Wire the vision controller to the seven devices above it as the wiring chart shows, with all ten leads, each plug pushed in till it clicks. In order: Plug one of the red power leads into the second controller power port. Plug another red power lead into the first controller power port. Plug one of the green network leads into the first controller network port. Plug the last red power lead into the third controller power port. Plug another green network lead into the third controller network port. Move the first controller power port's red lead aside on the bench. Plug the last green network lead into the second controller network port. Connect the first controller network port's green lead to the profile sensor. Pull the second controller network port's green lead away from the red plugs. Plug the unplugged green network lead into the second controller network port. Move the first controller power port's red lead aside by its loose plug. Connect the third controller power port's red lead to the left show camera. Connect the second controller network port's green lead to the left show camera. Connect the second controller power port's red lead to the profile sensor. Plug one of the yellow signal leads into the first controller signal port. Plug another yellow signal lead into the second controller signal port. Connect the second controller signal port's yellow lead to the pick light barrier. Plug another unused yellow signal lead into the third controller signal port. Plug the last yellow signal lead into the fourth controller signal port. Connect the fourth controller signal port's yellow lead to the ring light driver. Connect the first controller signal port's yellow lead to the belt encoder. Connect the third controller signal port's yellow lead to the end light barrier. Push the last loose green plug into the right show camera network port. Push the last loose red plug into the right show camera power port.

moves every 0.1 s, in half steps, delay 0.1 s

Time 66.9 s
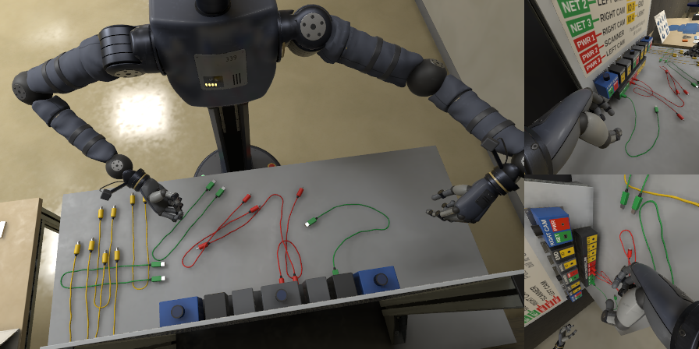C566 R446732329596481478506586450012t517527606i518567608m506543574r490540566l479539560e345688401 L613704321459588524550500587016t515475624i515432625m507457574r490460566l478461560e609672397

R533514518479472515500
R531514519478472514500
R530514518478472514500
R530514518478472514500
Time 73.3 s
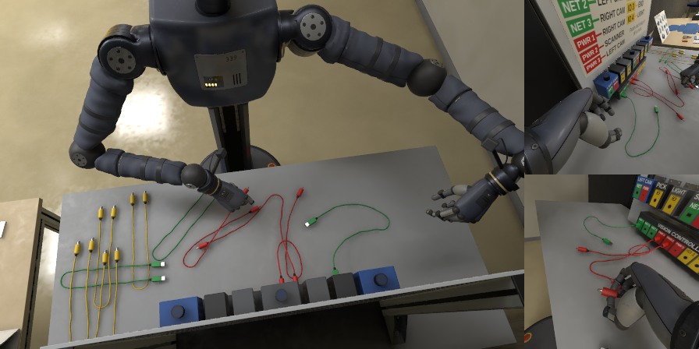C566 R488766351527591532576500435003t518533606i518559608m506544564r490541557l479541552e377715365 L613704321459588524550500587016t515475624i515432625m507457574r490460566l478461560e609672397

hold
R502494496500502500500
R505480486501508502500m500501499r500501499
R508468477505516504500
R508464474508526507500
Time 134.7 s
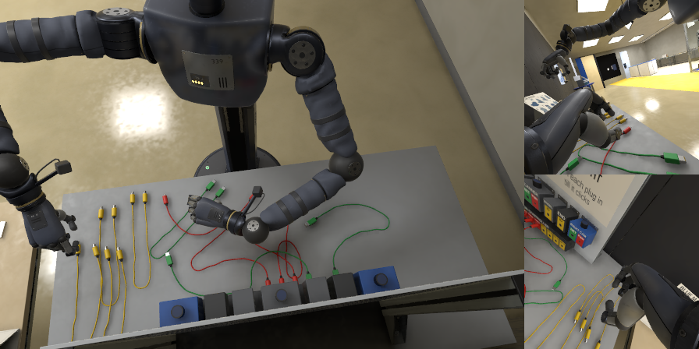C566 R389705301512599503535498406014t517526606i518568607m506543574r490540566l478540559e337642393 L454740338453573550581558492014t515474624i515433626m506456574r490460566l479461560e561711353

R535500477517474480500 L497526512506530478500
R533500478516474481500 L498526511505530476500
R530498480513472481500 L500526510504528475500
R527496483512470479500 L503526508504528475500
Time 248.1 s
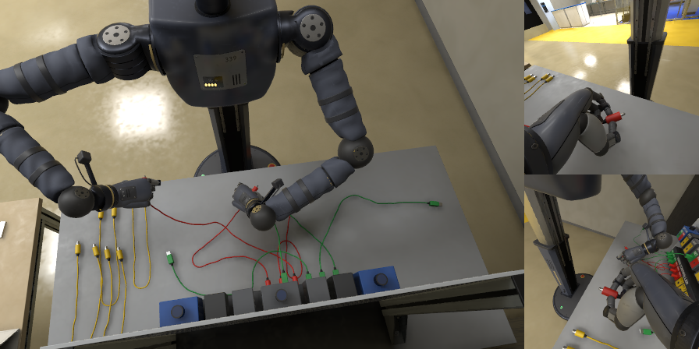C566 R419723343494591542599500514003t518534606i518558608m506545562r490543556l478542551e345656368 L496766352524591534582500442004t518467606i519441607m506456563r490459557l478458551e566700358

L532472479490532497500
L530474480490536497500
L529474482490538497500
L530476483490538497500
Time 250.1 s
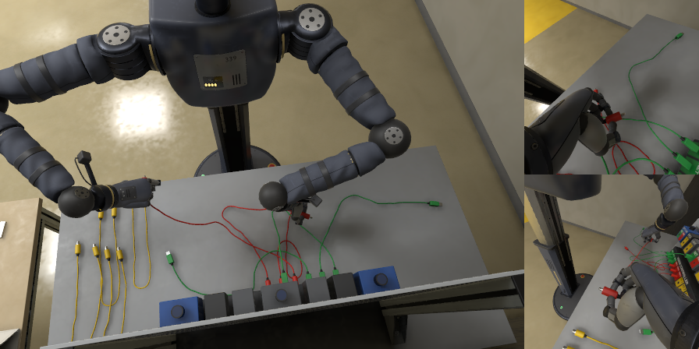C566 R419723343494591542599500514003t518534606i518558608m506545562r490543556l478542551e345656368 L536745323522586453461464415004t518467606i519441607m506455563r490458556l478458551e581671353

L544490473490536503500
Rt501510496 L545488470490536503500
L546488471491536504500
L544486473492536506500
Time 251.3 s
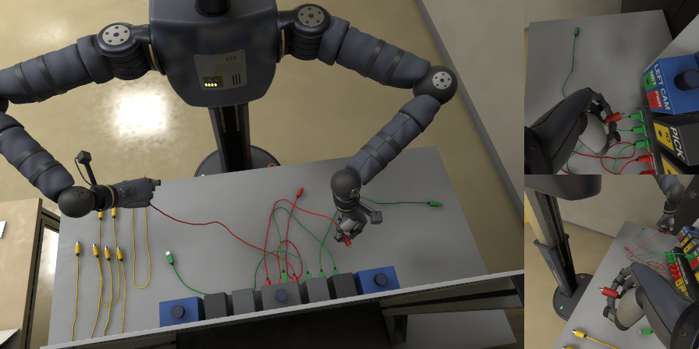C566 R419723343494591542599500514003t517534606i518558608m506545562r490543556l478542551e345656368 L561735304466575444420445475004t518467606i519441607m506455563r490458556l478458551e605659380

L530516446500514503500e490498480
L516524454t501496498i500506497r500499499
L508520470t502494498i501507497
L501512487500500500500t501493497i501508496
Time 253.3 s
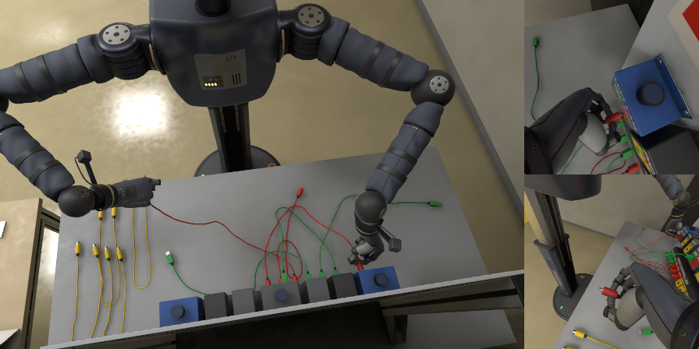C566 R419723343494591542599500514003t517534606i518558608m506545562r490543556l478542551e345656368 L568740289454572448418443493004t518467606i518441607m506455563r490457556l478458551e603660377

Lt502489495i502511495
hold
Lt502487494i502513494
L500496493498498501500t503479488i504519487r500500501
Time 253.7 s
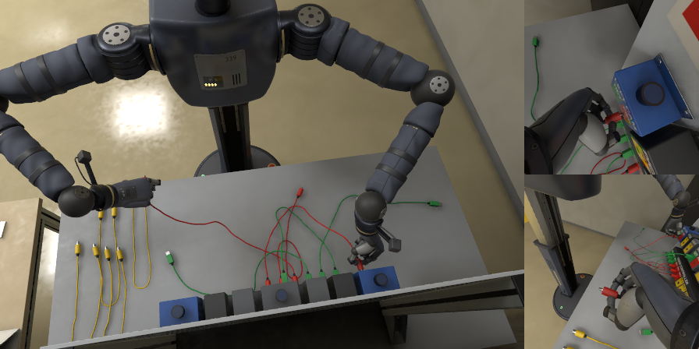C566 R419723343494591542599500514003t517534606i518558608m506545562r490543556l478542551e345656368 L568740289454572448418443493003t518466606i518442607m506455563r490457556l478458551e603660377

L501494487496498501500t504475484i506523483
L500492483494496499500
L500490480494496499500t505475484i506524483r500500499
L501490477493496500500
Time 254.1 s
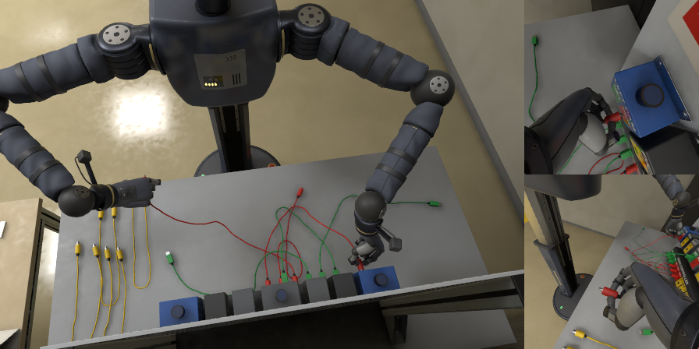C566 R419723343494591542599500514003t517534606i518558608m506545562r490543556l478542551e345656368 L568740288455571445418443492002t517465605i518442607m506455563r490457557l478458551e603660377

L500490473492496499500
L500490470492498499500
L501490467493498500500t505476484
L500490473494498499500
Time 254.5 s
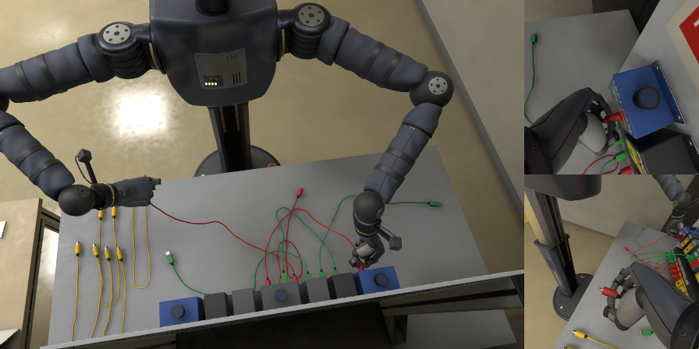C566 R419723344494591542599500514003t517534606i518558608m506545562r490543556l478542551e345656368 L568739286458569441418443492002t517465605i518441608m506455563r490457556l478458551e603661376

L498490474
L500494483
L502498496
L502498499
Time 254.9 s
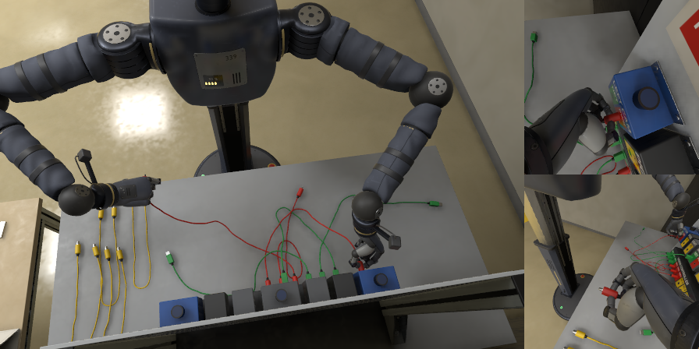C566 R419723344494591542599500514003t517534606i518558608m506545562r490543556l478542551e345656368 L568739286459568440418443492002t516464605i518441608m506455563r490457556l478458551e603661376

hold
hold
hold
hold
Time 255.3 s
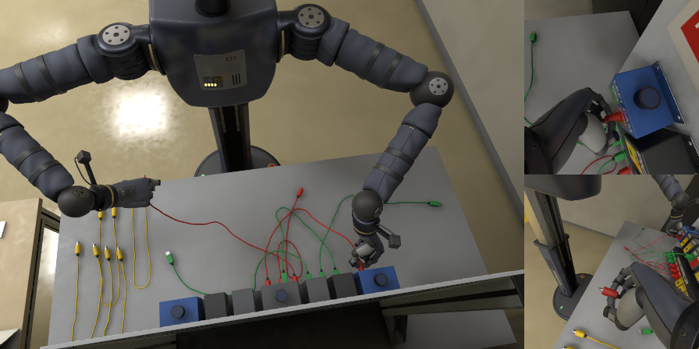C566 R419723343494591542599500514003t517534606i518558608m506545562r490543556l478542551e345656368 L568739286458568439418443493002t517464605i518441608m506455563r490457556l478458551e603661377

L501498494
hold
Lt504477485i506524483
R503514500 Lt502488493i503513493
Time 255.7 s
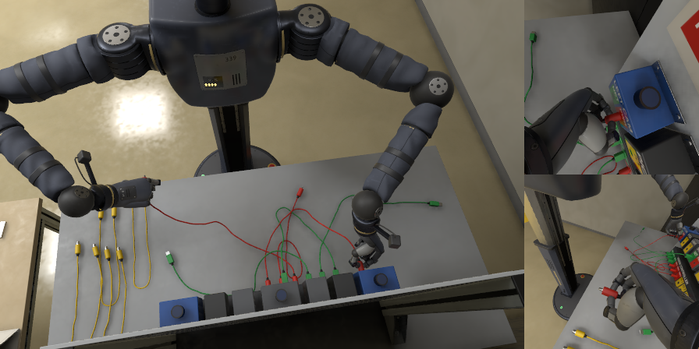C566 R419723343494591542599500514003t517534606i518558608m506545562r490543556l478542551e345656368 L568739286458568440418443493002t517465605i518441608m506455563r490457556l478458551e603661377

R505538504e507502485 Lt500501500i500501500
R508564507500498500500 Lt500502500i499499500
R510584507500496500500 Lt499503500i496498499
R511596509500496500500 Lt500504501i499497499
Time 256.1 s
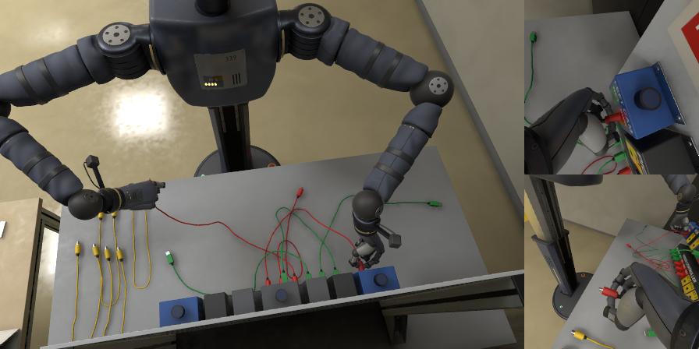C566 R420734345493591542599500515003t517534606i518558608m506545562r490543556l478542551e346657365 L569739286458568439418443493005t517467606i519439609m506455563r490457556l478458551e603661377

R511598509499496498500 Lt500508501i498492499m500501503r500501502l500501502
R510598510499496498500e527536463 L501500502i498492499m500500506r500501504l501503503
R508598511e532538462 Lt500504500i499495500m500500506r500503505l501502505
R506592508e531538468 L506492505i500499500m500500506r500501506l500501503
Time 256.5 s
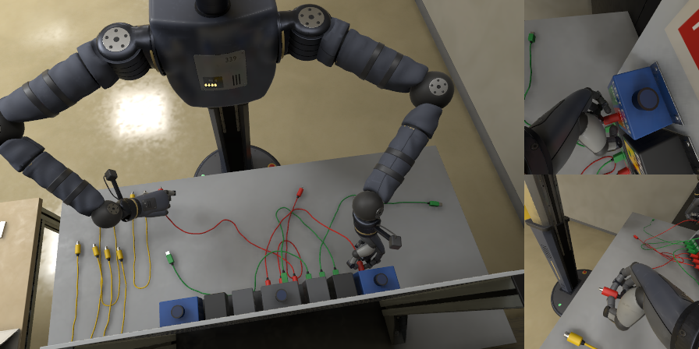C566 R423759347492590542598500519003t517534606i518558608m506545562r490543556l478542551e354667354 L569739286458568439418443493017t517475607i517431607m506455568r490459560l479461554e603661377

R505586504e529544476 L517478510m500501505l500500502
R501570502 L531460519498498501500m500501504r500499503l500500502
R500552500 L548444532500494500500r500500502
R501536502497498500500 L563460546500484500500r500500502l500500502
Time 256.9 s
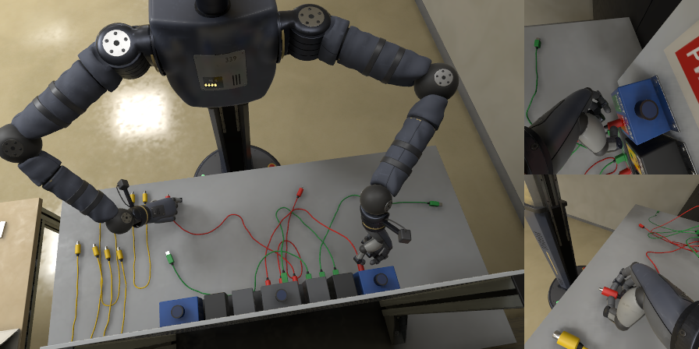C566 R423773347492590542598500519003t517534606i518558608m506545562r490543556l478542551e358674350 L574733289459567438418443492016t517475607i517431608m506456573r490459564l478461557e606659382

R501524502 L573498558500472500500
R500514500t500505498i501493496 L577528565500464500500l501500502
Rt500499500i500499500 L577538565500462500500
Rt500498500i500501500 L576542566500462500500
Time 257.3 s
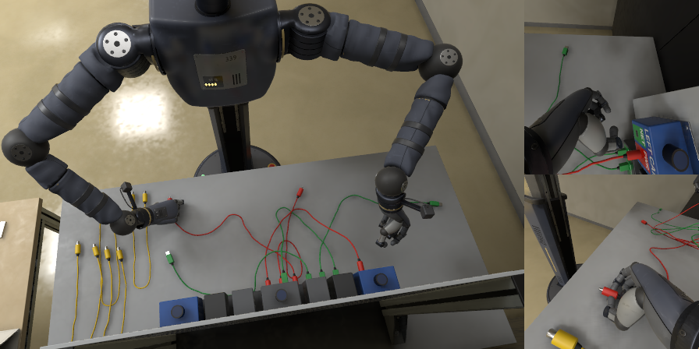C566 R424778347492591541598500519004t517533606i518559609m506545562r490543556l478542551e360678350 L593734303476567430423443472016t517475607i517431608m506456574r490459566l479461559e612659398

Rt500497501i500502500 L574542567500464500500
Rt500496501i500503499 L569540561500468500500
Rt500493500i499509499m500499503r500499502l500499502 L561538552500474500500
Rt500495499i499507499m500498507r500497504l500499503 L540526535500484500500
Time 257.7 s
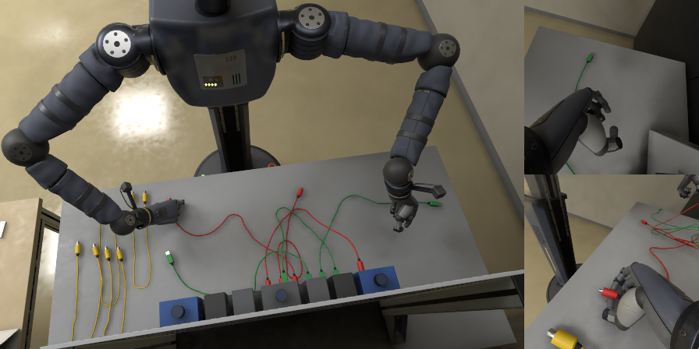C566 R423778347492591541598500519011t517528607i518564608m506545563r490543557l478542551e360678350 L609743316493567426432443454016t517475607i517431608m506456574r490459566l479461560e613660407

Rt500498499m500498508r500498506l501498506 L516512515
Rt500501500m500500507r500500504l500499504
Rm500501505r500500503l500500502
Rr500500502l500500502
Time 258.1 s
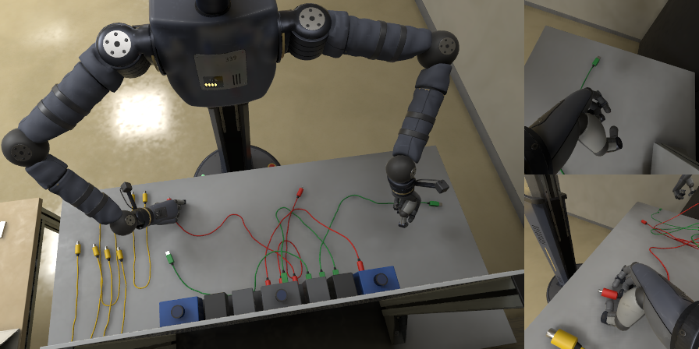C566 R423778347492591541598500519015t517526606i517568608m506543572r490541562l478540556e360678350 L611745318495567426433443452016t517475607i517431608m506456574r490459566l479461560e613660408

Rr500500502 Lt500501502i499499503
Rm500500501r500500502 Lt501507510i498491512
Rr500500502l500500501 Lt502520517i498477517
Lt501530514i499469511
Rl501500501 Lt500527506i500476503
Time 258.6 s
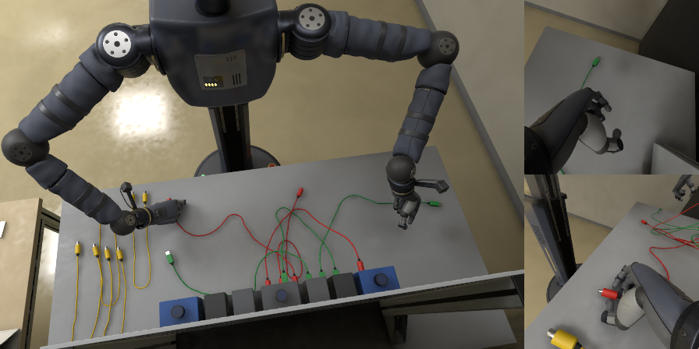C566 R423778347492591541598500519014t517527606i517568608m506544574r490541565l478540558e360678350 L611745318495567426433443452031t518483618i515419621m506456574r490459566l479461560e613660408

Lt497517500i501488499
hold
Rl500499501 Lt498503499
Lt499499500i500501500
R498490501 L500488500t499491501i499509501
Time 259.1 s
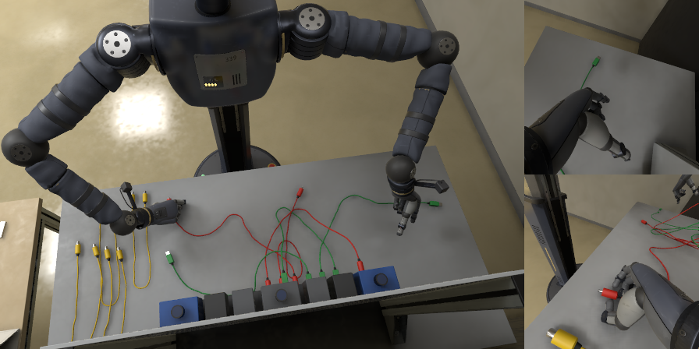C566 R423778347492591541598500519014t517527606i517568608m506544574r490541566l479539559e360678350 L611745318495567426433443452071t516512623i515395624m506456574r490459566l479461560e613660408

R498476501501502502500 L500472500t500484501i500512501
R498454501 L500450500t500486501i500515501
R500432500e477460512 L501430502t500488500i500514500
R498414494502506499500e470448520 L505426506502494496500t500487500i500513500
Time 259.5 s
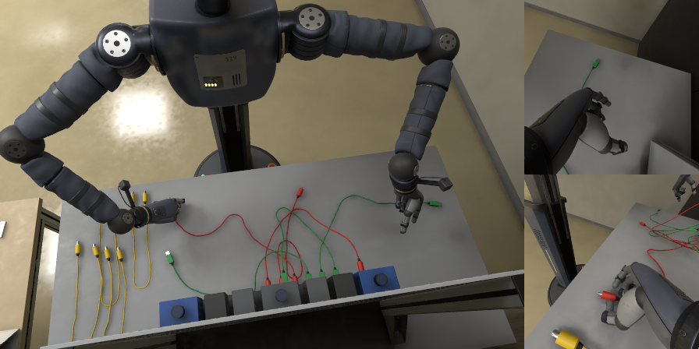C566 R423771347492591542598500518014t517527606i517568608m506544574r490541566l479539560e357672352 L611736318495567426433443452048t515496625i515410625m506456574r490459566l479461560e614658412

R497400490502516499500e463446534 L511436515505484489500t500487500i500512500e502486506
R495394484503522500500 L518470521505476484500t500489500i500512500e500490490
R495394479503526500500 L522512523509474481500t500491500i500512500
R493394478504528499500 L524538527511472482500t500491500i500505500
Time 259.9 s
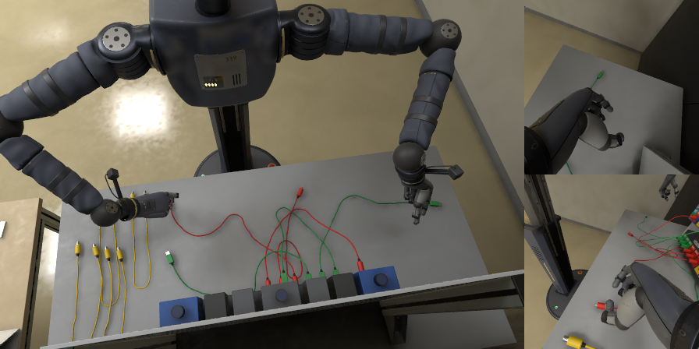C566 R423751345496590543600500508014t517527606i517568608m506544574r490541566l479539560e350663358 L614726321508569428435449444027t515483625i515425625m506456574r490459566l479461560e614656413

R492394476504530499500 L526544526510470483500t500497500i500504500
R493402478504528499500 L526544526510470483500t500496500
R495412479504524499500 L526542526511472482500t500495499i500507499
R495440486503516500500 L523542525513472483500t501484496i502516496m500500498r500500497l500500498
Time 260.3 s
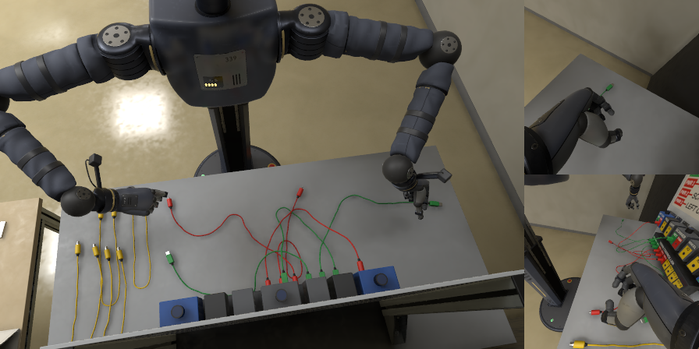C566 R422729340506590544599500487014t517527606i517568608m506544574r490541566l479539560e343657371 L621735327532572438443462427017t515476625i515431625m506456574r490459566l479461560e613659405

R498476494503508500500 L523544525514472485500t499500500i500499500m500500501r500501500l499500500
L525544524515470484500t499504501i499494501m500500501r500500501l500500501
L527544523517470485500l500500501
L527544523516472488500e481520450
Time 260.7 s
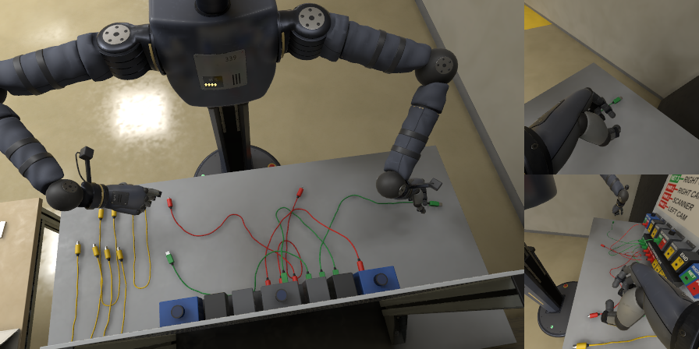C566 R421721338510589545598500479014t517527606i517568608m506544574r490541566l479539560e342656375 L628746334555572457459479411012t515472624i515434625m506456574r490460566l478461560e609665391

L525542524516472488500
L527540523516472488500
L529544523517472490500
L531546519514478492500
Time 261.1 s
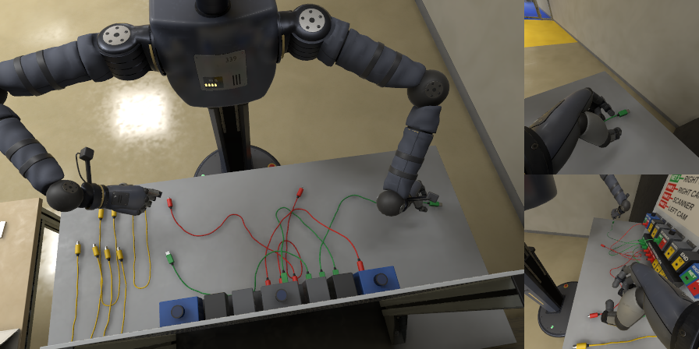C566 R421721338510589545598500479014t517527606i517568608m506544574r490541566l479539560e342656375 L635755340569570480478493403014t514473624i515433625m506456574r490460566l478461560e604672381

L532546516508486494500
L529540513505492496500
L523528508
L514516505
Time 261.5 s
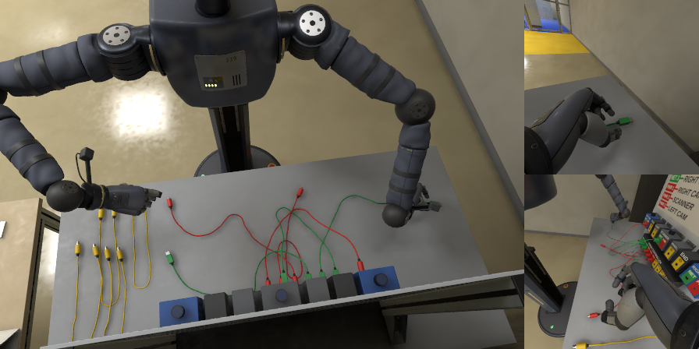C566 R421721338510589545598500479014t517527606i517568608m506544574r490541566l479539560e342656375 L641765344573568491488500401014t514473624i515433625m506456574r490460566l478461560e599679377

hold
hold
hold
L503502500
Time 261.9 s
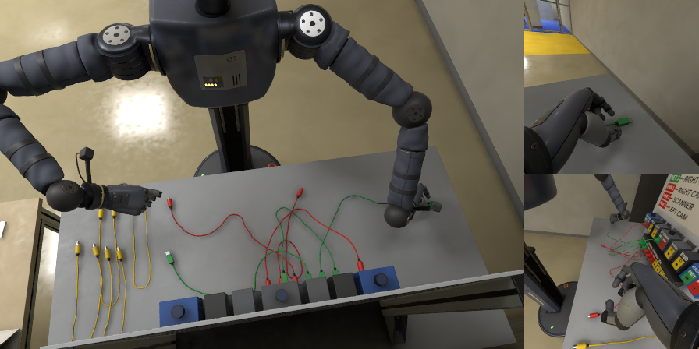C566 R421721338510589545598500479014t517527606i517568608m506544574r490541566l479539560e342656375 L643766344573568491487500401014t514473624i515433625m506456574r490460566l478461560e599679377

L521508505
L536518508
L534528510
L523534508498502501500
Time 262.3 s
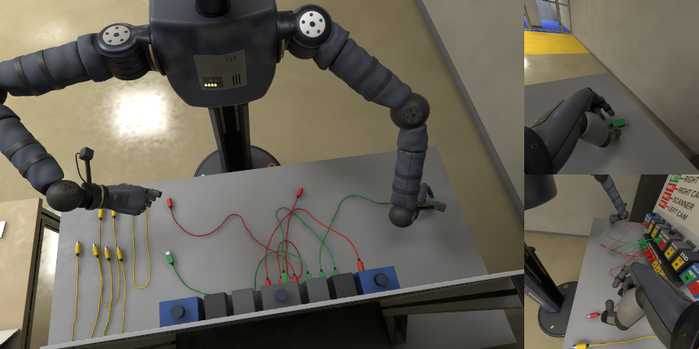C566 R421721338510589545598500479014t517527606i517568608m506544574r490541566l479539560e342656375 L649770345573568491487500401014t514473624i515433625m506456574r490460566l478461560e598683376

L511532505
L503524500
hold
L498504501
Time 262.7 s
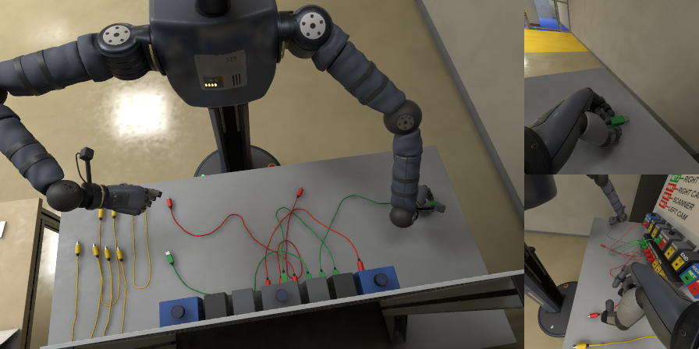C566 R421721338510589545598500479014t517527606i517568608m506544574r490541566l479539560e342656375 L650775346573568490487499401014t516473624i515433625m506456574r490460566l478461560e595686376

Lt499501500
hold
Lt499495500i500503501
hold
Lt499495500i500504500
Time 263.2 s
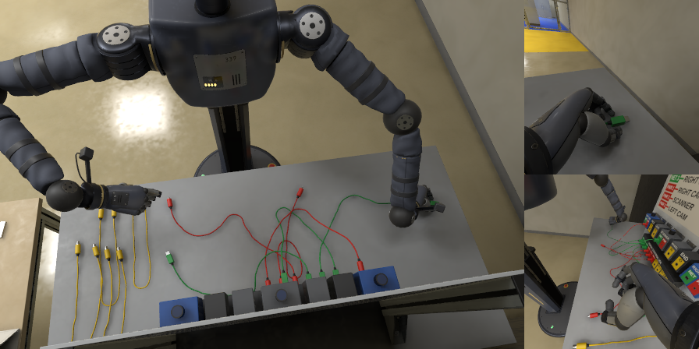C566 R421721338510589545598500479014t517527606i517568608m506544574r490541566l479539560e342656375 L650774346573568490487500401010t516470625i516434626m506456574r490460566l478461560e595686376

Lt499495500i500507500
L502504499t499495500i500507500
Lt499495500i500507500
Lt499496499i500506498
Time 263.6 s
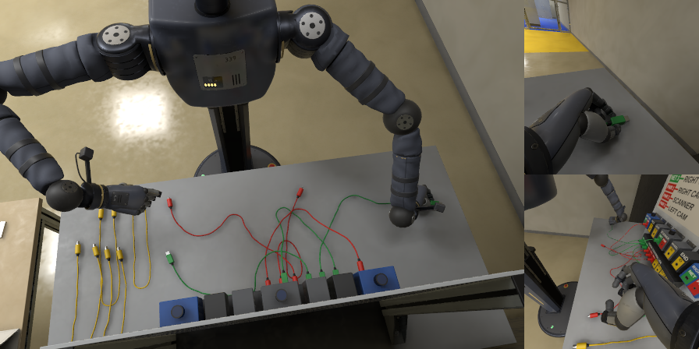C566 R421721338510589545598500479014t517527606i517568608m506544574r490541566l479539560e342656375 L650774346573568490487500401005t516467625i516439627m506456574r490460566l478461560e595686376

Lt500490497i502512496m500500498r500500498l501500498
Lt501484494i503517493m500500497r500500497
Lt501482493i503518493m500500497r500500497l501500497
Lt501481493i503519493m500500497r500500497
